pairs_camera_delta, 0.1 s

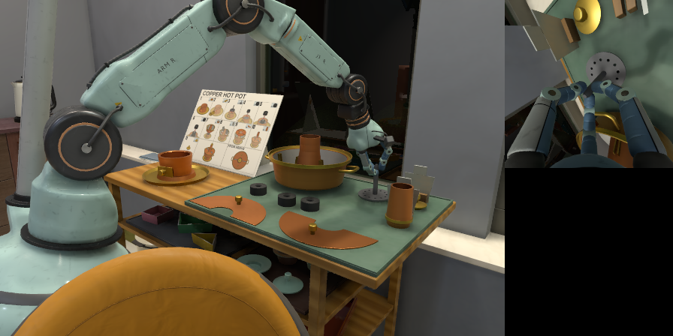R 339 -1 1044, 44 76 47, -90 37 24, 10, tips 0 -12 147, 11 7 147, -11 7 147. Base. Camera 389, -1 -96 -28

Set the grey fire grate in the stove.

position x=+0 y=-37 z=-11 rotation rx=-0.1 ry=-1.5 rz=-0.2 grip=-10 thumb thumb_x=+0 thumb_y=+7 thumb_z=-3 index index_x=-10 index_y=-6 index_z=-6 middle middle_x=+8 middle_y=-7 middle_z=-6 | base forward=+0 left=+0 turn_left=+0.0
